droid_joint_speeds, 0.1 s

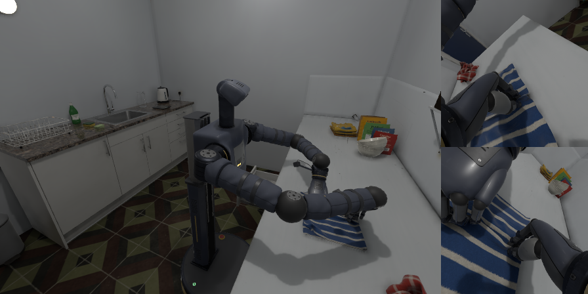R joints 83 14 -88 56 117 -64 -61, 614 16 898, 0 3 -100, -7 100 3, 0, tips 15 37 126, 23 51 126, 6 51 127, -12 47 121, -28 49 109. L joints 71 34 -76 105 88 -60 -20, 464 4 897, 1 -3 -100, -7 100 -3, 0, tips 15 -37 126, 22 -51 126, 4 -51 126, -13 -49 122, -28 -49 109. Torso joints 646. Base. Camera 417 -806 1525, -41 82 -41, 90 44 -1

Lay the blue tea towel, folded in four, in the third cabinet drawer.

[0.01, 0.00, 0.01, 0.00, 0.00, -0.01, 0.00, 1.00, 0.000, 0.000, 0.000, 0.000, 0.000, 0.000, 0.000, 0.000, 0.000, 0.000, 0.000, 0.000, 0.000, 0.000, 0.000, 0.00, 0.00, 0.00, 0.00, 0.00, 0.00, 0.00, 1.00, 0.000, 0.000, 0.000, 0.000, 0.000, 0.000, 0.000, 0.000, 0.000, 0.000, 0.000, 0.000, 0.000, 0.000, 0.000, 0.000, 0.000, 0.000, 0.00]
